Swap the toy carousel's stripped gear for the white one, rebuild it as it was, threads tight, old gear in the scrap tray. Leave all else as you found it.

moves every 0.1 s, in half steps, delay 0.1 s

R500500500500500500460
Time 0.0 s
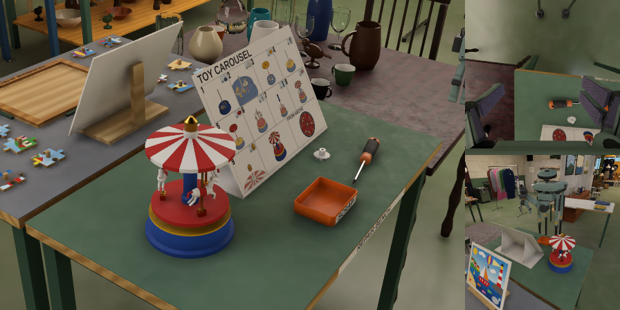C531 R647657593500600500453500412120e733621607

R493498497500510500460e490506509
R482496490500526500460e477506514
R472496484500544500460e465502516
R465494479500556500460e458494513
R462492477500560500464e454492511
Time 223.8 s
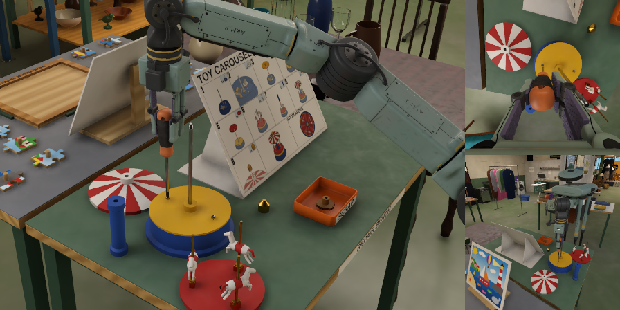C531 R475649523500600500596500471032e560616526

R500500500500388500500
R500500500500390500500
R500500500498388499500
R500498500498390499500
R501498498500386500500
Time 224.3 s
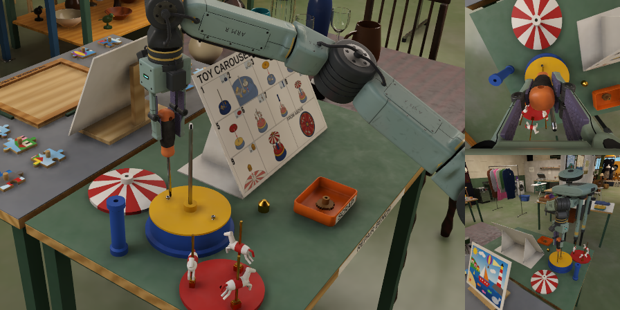C531 R475649524500600501572500569032e560618527

R500500500499386502500
R500500500500388500500
R500500500500390500500
R499500497500386500500
R500500500500388500500
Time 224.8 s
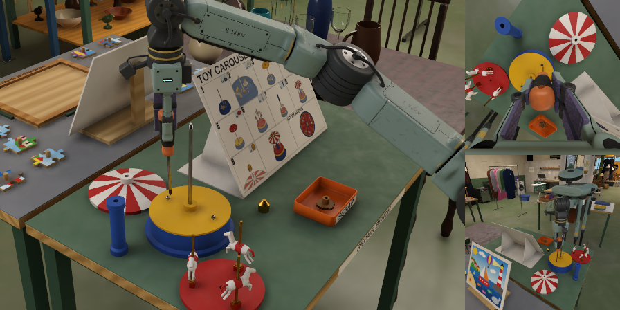C531 R475649523499600500473500596032e560619528

R500500500500388500500
R500500500500388500500
R500500500500388500500
R500498500500386500500
R500498500500386500500
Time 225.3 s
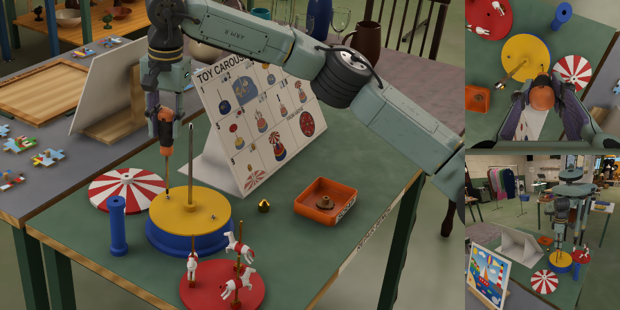C531 R475649523499600500403499523032e559621529

R500500500500388500500
R500502500500396500500
R500506500501436498500
R500510500
R500508500500498500500
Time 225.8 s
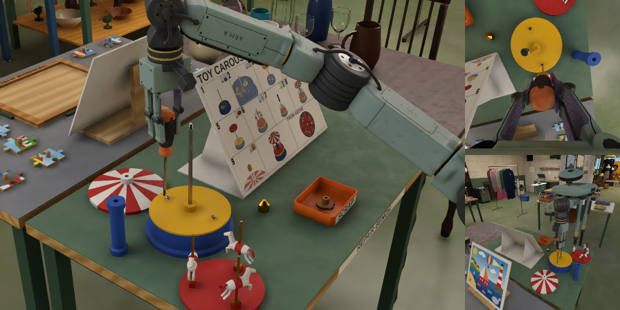C531 R475649523500600500423500436032e558622529

hold
hold
hold
hold
R500494500
R500488500
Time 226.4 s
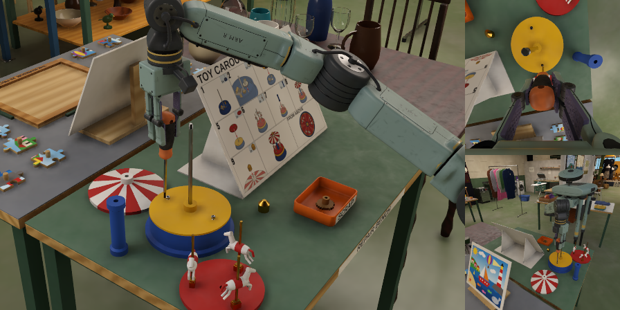C531 R475650523500600500424500435032e558623529

R501484498
R500484500
R501486498499500497500
R502490496500498496500
R502492496500498496500
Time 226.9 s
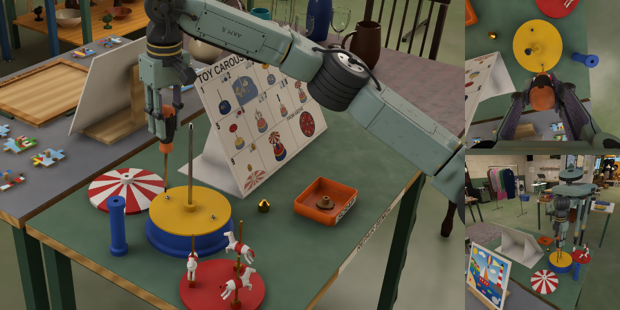C531 R475646523501600499424500435032e557621526

R503492499500500496500
hold
R500498500
hold
hold
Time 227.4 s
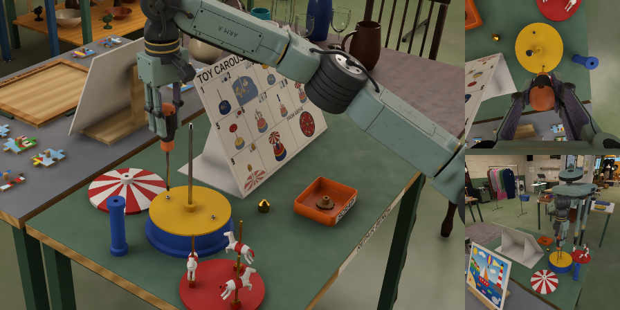C531 R475645523504600499424502435032e556621523

R500500500500514500500
R500500500499526502500
R500504500499528502500
R499508502500522500500
R499512502498514499500
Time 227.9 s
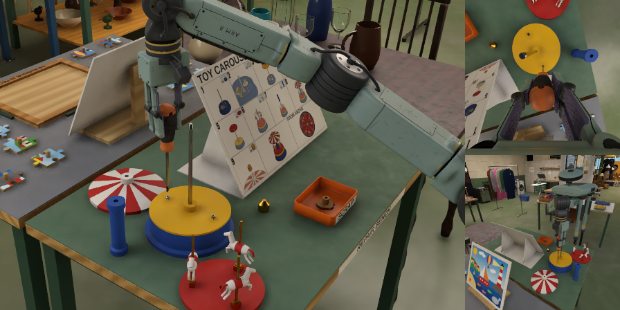C531 R475646523503600498414502449031e556621524

R501516498
R501518498
R500516500500508500500
R497508501500548500500
R497504501500590500500
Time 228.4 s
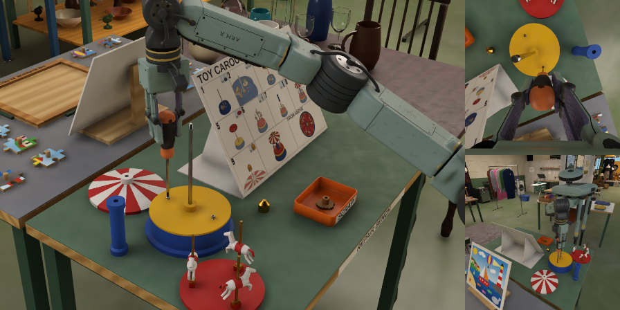C531 R475649523503600497406501466031e557623527

R496504500500610500500
R496504500500614500500
R497504501500614500500
R497504501500612500500
R497504503500612500500
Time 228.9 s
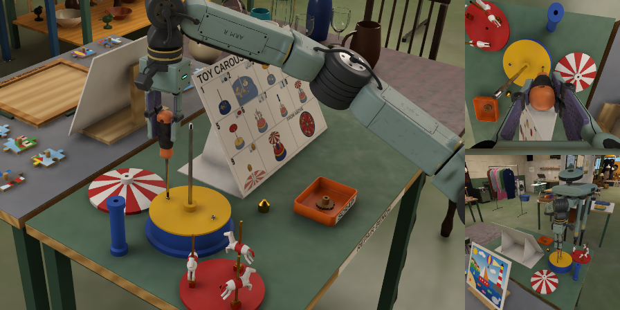C531 R475649523499600496418501557031e559622529

R497504501500612500500
R499504502500616500500
R498504504500616500500e509486504
R499504502500616500500
R499504502500614500500
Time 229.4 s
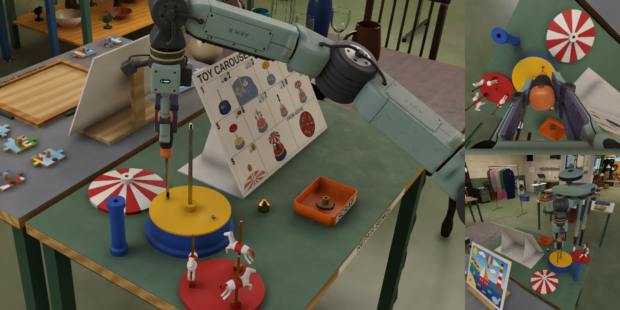C531 R475650524496600499510502600031e561619531

R499504502500614500500
R499504502500612500500
R500504500500614500500
R500504500500612500500
R500506500500612500500
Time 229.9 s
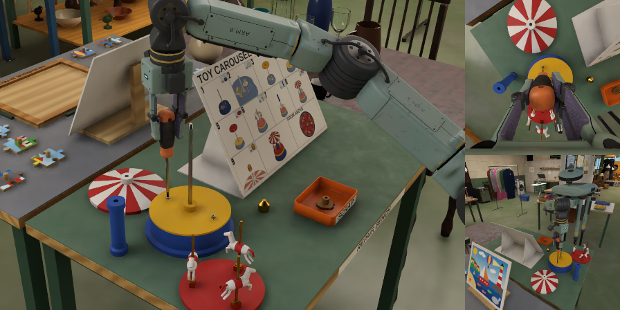C531 R475650524497600503592501539031e562616530

R500506500500614500500
R500506500500616500500
R501506498500614500500
R499506497500614500500
R499504497500606500500
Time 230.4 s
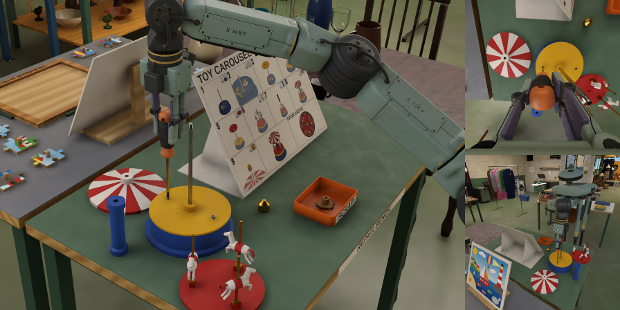C531 R476650524501600504579501439031e561615526

R498498499500568500500
R500494500500516500500
R499492502499458502500
R499494502499412502500
R497498501500390500500
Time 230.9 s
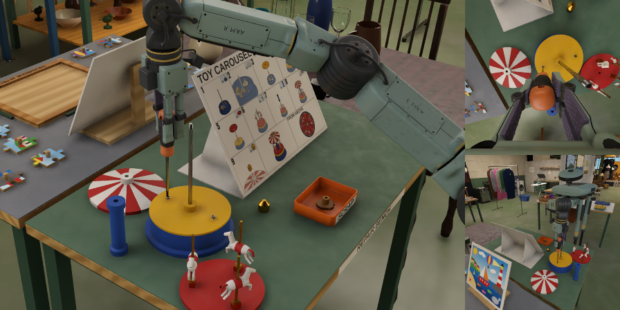C531 R476649524502600503568501427031e561614525

R497500501500388500500
R497500501500388500500
R497500501499388502500
R498498499499390502500
R498498499500388500500
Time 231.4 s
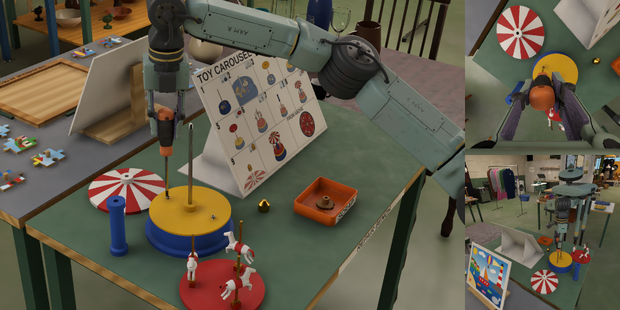C531 R475649524498600503597502524031e562616528

R498500499500388500500
R498502499500386500500
R499500497500388500500
R499498497500388500500
R499500497500388500500
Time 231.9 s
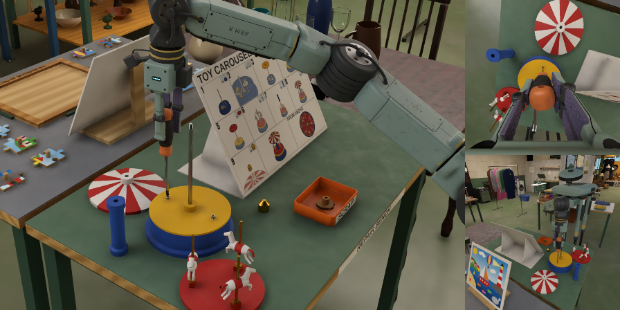C531 R474649524496600500526501597031e562618530

R499500497500388500500
R501500498500388500500
R503500497500386500500
R503500499500388500500
R501500498500386500500
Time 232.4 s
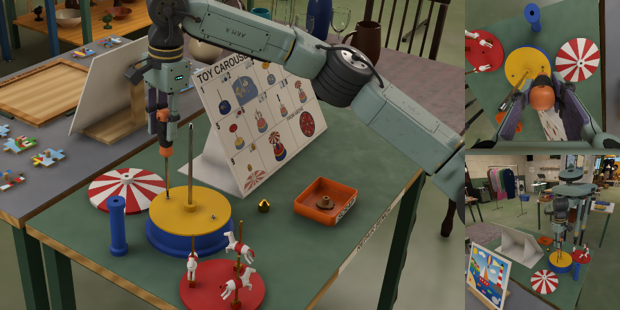C531 R475649523498600497428501569031e560621529

R501500498500386500500
R503498499500388500500
R504498500500386500500
R503502499500394500500
R500508500500434500500
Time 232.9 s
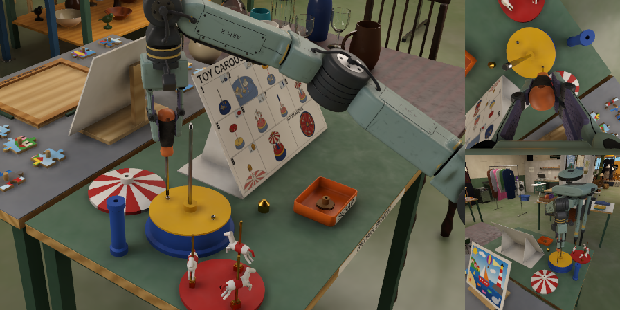C531 R475648523502600497405501470031e557622527

R500510500501478498500
R500508500
hold
hold
R499504502500548500500
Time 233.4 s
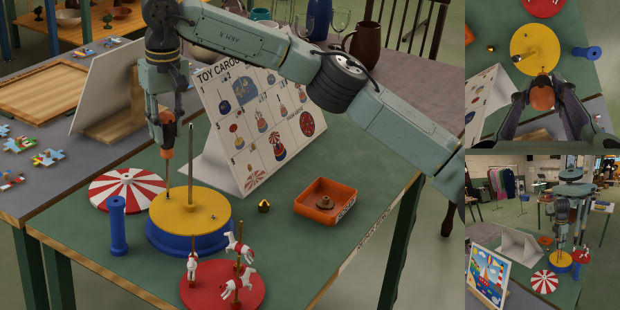C531 R475650523503600498412502452031e557623527

R497504501500596500500
R497504501500614500500
R497504501502616501500
R497504501500616500500
R497504503500614500500
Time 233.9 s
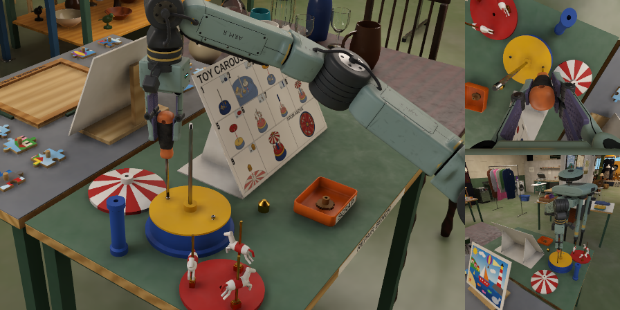C531 R475650523500600496407501537031e558622529

R497504503500616500500
R497504503500616500500
R498504504500614500500
R499504502500614500500e512484503
R499504502500614500500
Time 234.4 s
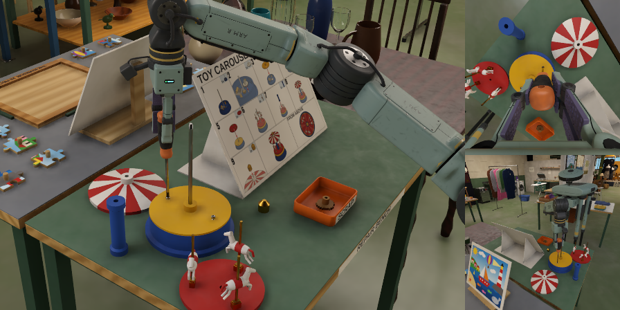C531 R475650523497600498488502599031e561620531

R499504502501616498500
R499504502500616500500
R500504500500614500500
R502504501500614500500
R500504500500616500500
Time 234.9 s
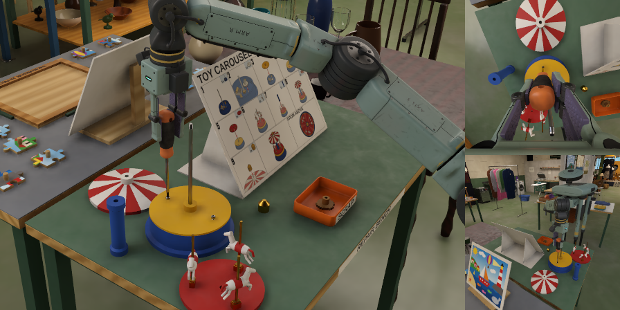C531 R475650524497600502581501558031e562617530

R500504500500616500500
R500506500500616500500
R500506500500616500500
R501506498502616501500
R501506498502614501500
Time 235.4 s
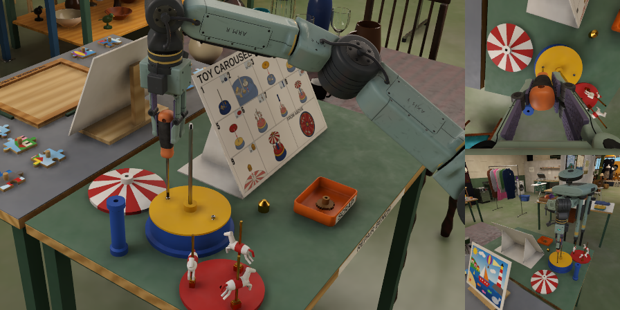C531 R475650524501600504590501456031e561615526

R501504498500606500500
R500498500500568500500
R498494499500518500500
R499492502499458502500
R499494502499412502500
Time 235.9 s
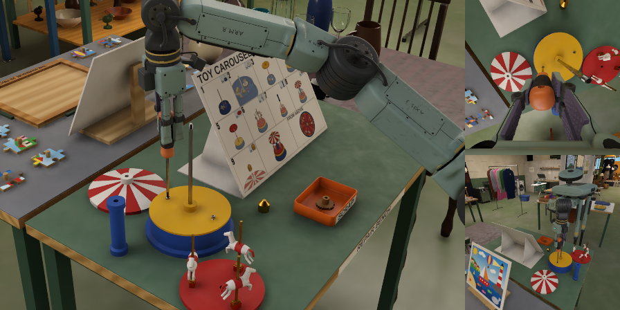C531 R475649523503600503554501416031e560614524

R498498504500392500500
R497500501500386500500
R497500501500386500500
R497500501500386500500
R498500499497388501500
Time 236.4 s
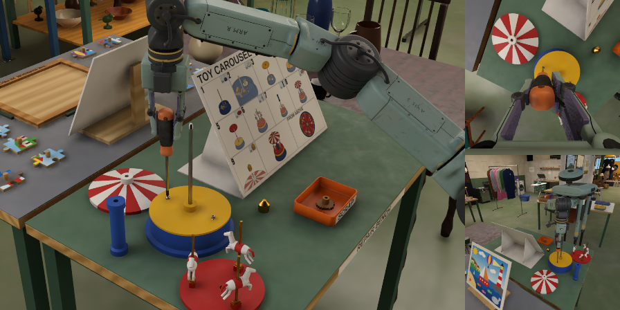C531 R475649524499600504600501503031e562615527

R498500499499390502500
R498500499500386500500
R499500497500386500500
R497500497500388500500
R499498497500388500500
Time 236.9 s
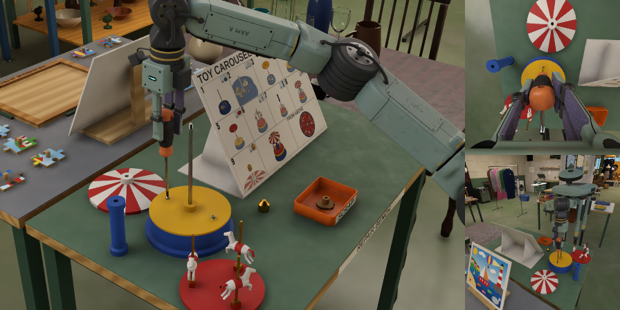C531 R474649524496600500545502589031e562617530

R499500497500388500500
R501500498500386500500
R501500498500386500500
R501498498500388500500
R501500498500386500500
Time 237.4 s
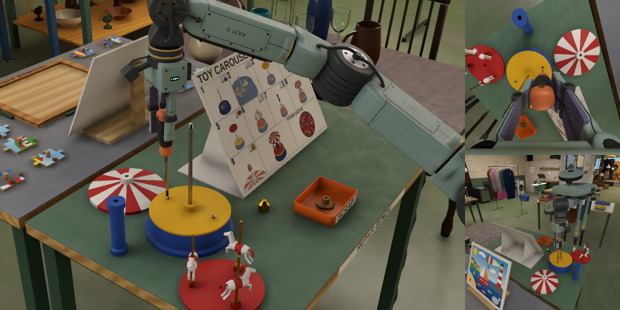C531 R474649523498600497444501583031e560620529

R503500499500388500500
R503500497500388500500
R503500499500386500500
R502500501500386500500
R502500501500396500500
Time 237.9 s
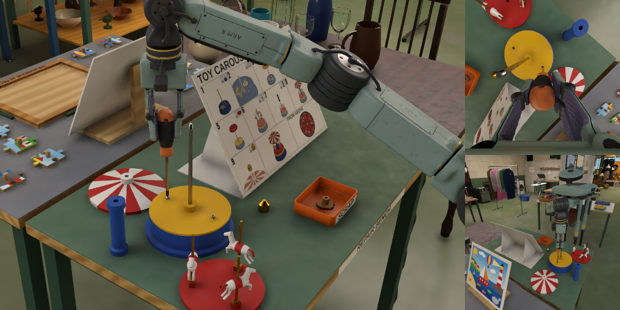C531 R475649523502600497400501490031e558622527

R503506499500434500500
R500512500500484500500
R497508501500544500500
R496504500502590501500
R497504501502612501500
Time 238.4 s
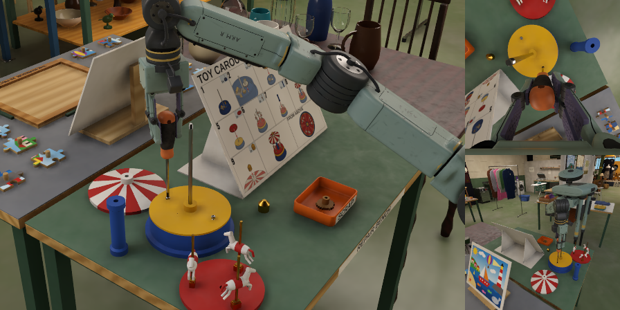C531 R475650523502600497401502485031e557623527

R497504501500614500500
R497504503500614500500
R497504501500614500500
R497504501502616501500
R497504501501616498500
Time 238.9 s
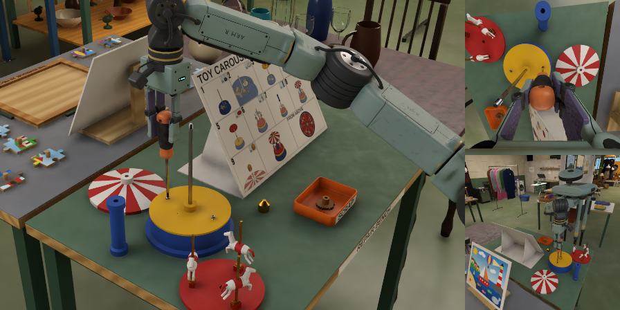C531 R475650523498600497439501579031e560621530

R497504503500616500500
R498504504500614500500e511484505
R500504504500616500500
R499504502500614500500
R500504500500614500500
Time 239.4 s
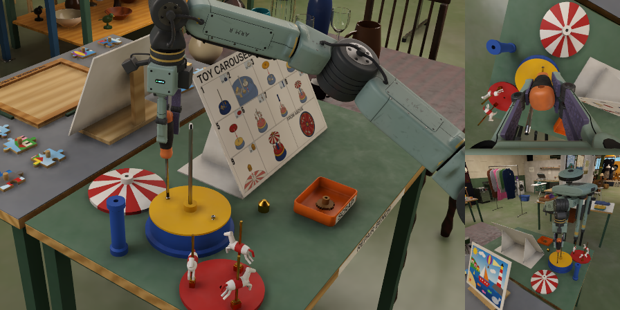C531 R475650524496600500532502595031e562618531

R500504500500612500500
R500504500500610500500
R500504500500614500500
R500504500500616500500
R500506500500614500500
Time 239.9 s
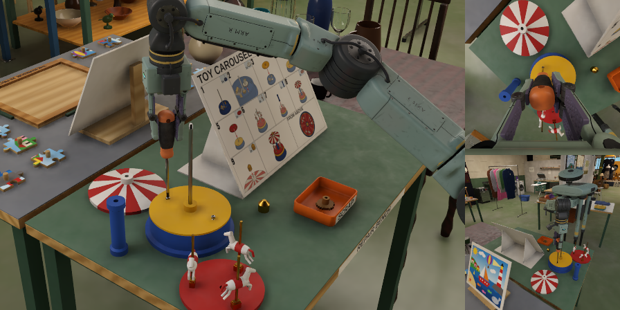C531 R475650524498600503598501519031e562615529

R500506500500616500500
R501504498502616501500
R501506498502612501500
R501504498499604502500
R500498500499568502500
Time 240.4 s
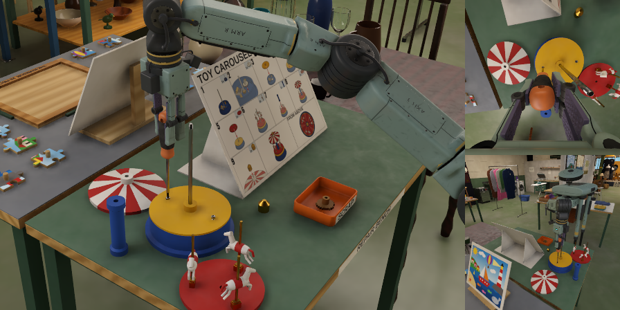C531 R476650524502600504565501424031e561614525

R498494499500526500500
R498492499
hold
hold
hold
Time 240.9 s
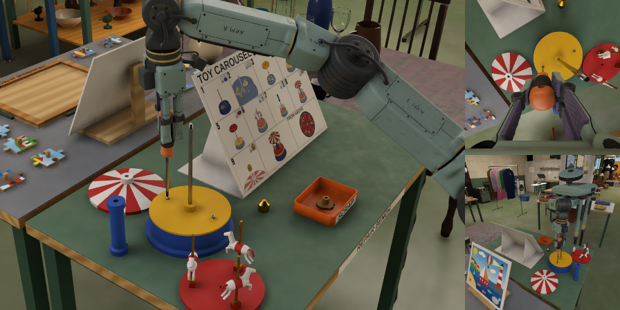C531 R476649524503600503548501412031e560614524

R499498502500452500500
R499498502500404500500
R499500502500388500500
R497500501499388502500
R497500501500386500500
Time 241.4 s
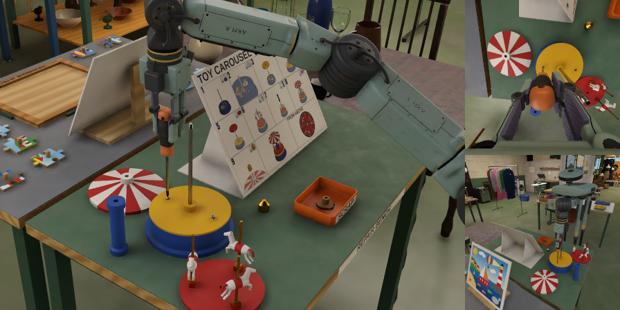C531 R475649524500600504592501461031e561614526

R497500501500388500500
R496500498498388499500
R498500499500390500500
R498500499500388500500
R498500499500388500500
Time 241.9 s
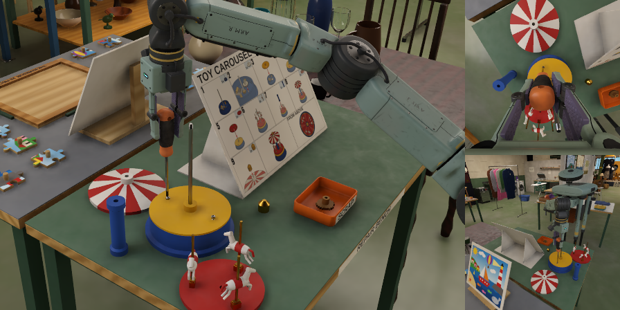C531 R475649524497600502578501562031e562616529

R499500497500388500500
R499500497500388500500
R499500497498386499500
R500500496498386499500
R501500498500388500500
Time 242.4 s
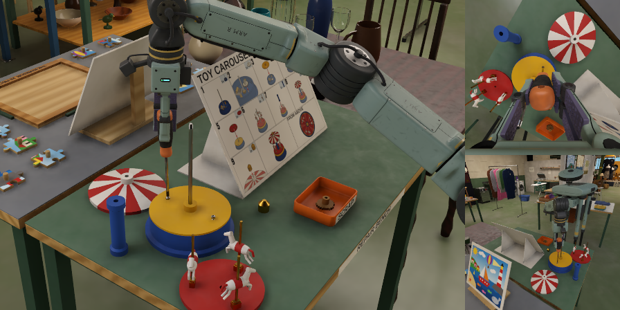C531 R474649523497600497474502596031e560620530

R503498499500386500500
R503500499500388500500
R501500498500386500500
R501500498500388500500
R503500499500388500500
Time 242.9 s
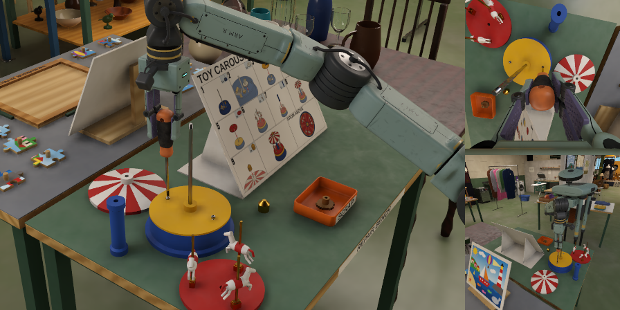C531 R475649523501600496405502532031e558621528

R504500500500390500500
R503500499500394500500
R500506500500432500500
R500510500500484500500
R500508500500544500500
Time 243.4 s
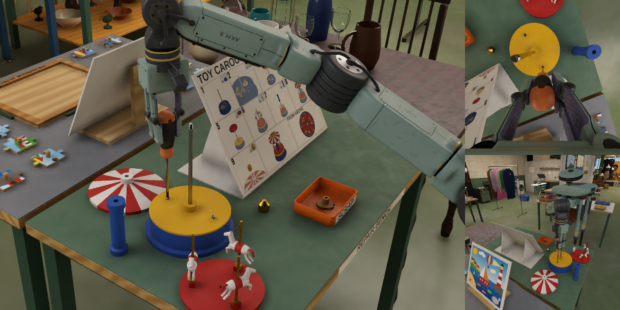C531 R475650523503600498412502453031e557622527

R497506501502590501500
R497504501500610500500
R497504503500614500500
R497504503500616500500
R497504503500616500500
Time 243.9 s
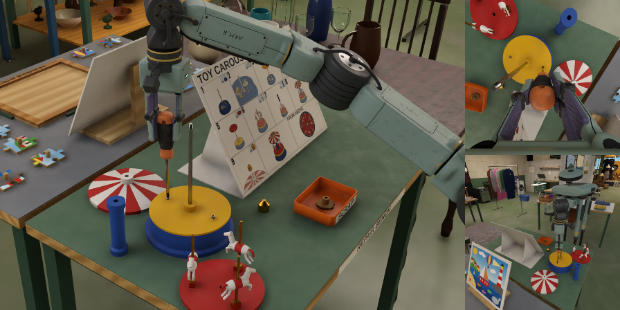C531 R475650523500600496407501537031e559622529

R497504501501614498500
R497504501501616498500
R499504502500614500500
R498504504500618500500
R498504504500616500500e509484499
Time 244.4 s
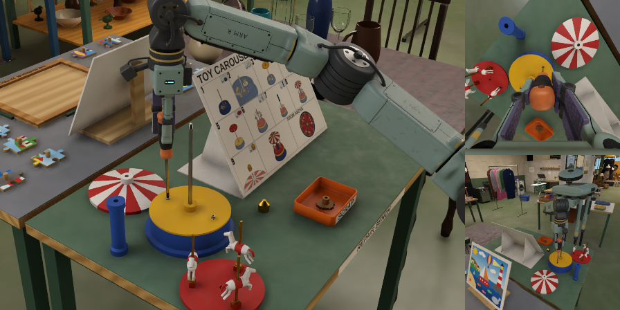C531 R475650523497600498488501599031e561620531

R499504502500614500500
R502504501500614500500
R499504502500616500500
R500504500500616500500
R500504500500614500500
